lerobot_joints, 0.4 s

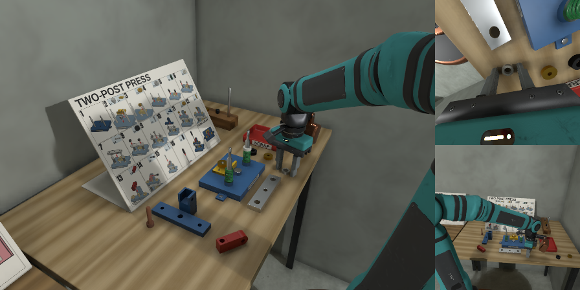R joints 67 -13 130 0 62 53, 223 -386 14, 0 0 -100, 86 -50 0, 40. Camera 245 383 530, 20 -84 -51, -97 -24 1
{"j1.pos": 67.2, "j2.pos": -13.1, "j3.pos": 130.5, "j4.pos": 0.0, "j5.pos": 62.5, "j6.pos": 53.0, "grip.pos": 36}

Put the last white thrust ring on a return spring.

{"j1.pos": 67.1, "j2.pos": -13.0, "j3.pos": 130.5, "j4.pos": 0.0, "j5.pos": 62.5, "j6.pos": 52.6, "grip.pos": 0}
